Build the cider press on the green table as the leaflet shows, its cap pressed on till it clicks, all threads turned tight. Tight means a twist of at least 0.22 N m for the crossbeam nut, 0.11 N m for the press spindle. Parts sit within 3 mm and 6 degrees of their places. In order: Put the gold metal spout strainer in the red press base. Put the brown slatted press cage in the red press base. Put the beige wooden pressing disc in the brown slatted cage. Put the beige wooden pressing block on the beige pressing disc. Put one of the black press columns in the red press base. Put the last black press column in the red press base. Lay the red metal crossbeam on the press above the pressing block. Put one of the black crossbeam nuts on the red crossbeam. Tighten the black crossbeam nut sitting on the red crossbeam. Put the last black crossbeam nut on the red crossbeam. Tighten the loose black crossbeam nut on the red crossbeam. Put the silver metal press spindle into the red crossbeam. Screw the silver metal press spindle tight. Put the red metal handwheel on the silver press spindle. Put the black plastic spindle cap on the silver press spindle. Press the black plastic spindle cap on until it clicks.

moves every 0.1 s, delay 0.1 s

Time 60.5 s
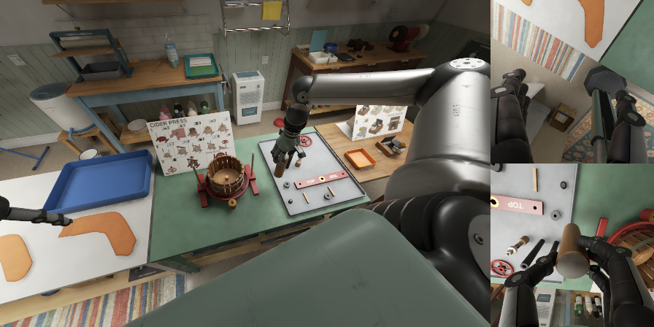C552 R542634362500600501411500455037t500472644i523515646m500528647r477515646e609539327 L383592272484598487577521560126t500576645i523426647m500426647r477426647e386490212 E476552

R449472485e445468524
R448472492e438467521
R447475497e435473518
R445484504e430484517
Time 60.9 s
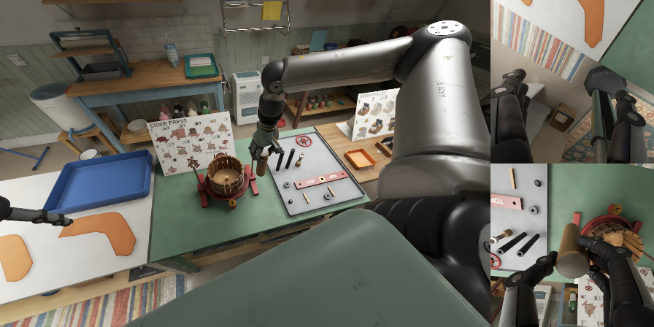C552 R518622357500600500411500455037t500472644i523515646m500528647r477515646e592527334 L383592272484598487577521560126t500576645i523426647m500426647r477426647e386490212 E476552

R445494510499500501500e428494515
R444499516
R446501519
R455505518
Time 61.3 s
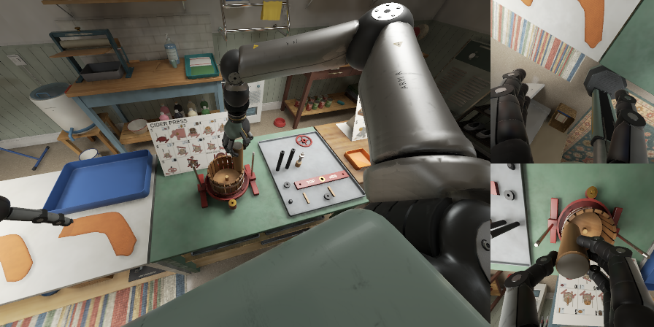C553 R490619363500600499411499455037t500472644i523515646m500528647r477515646e562523340 L383592272484598487577521560126t500576645i523426647m500426647r477426647e386490211 E476552

R466510515
R481524510
R492537506
R499539502
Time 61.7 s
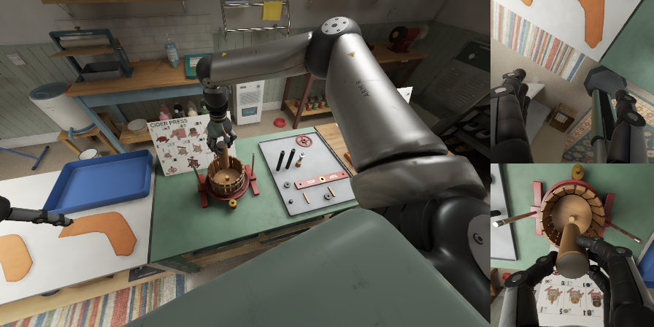C552 R479627369499600499411499455037t500472644i523515646m500528647r477515646e550527341 L383592272484598487577520560126t500576645i523426647m500426647r477426647e387490212 E476552

R502532500
R503518499
R503506498
hold
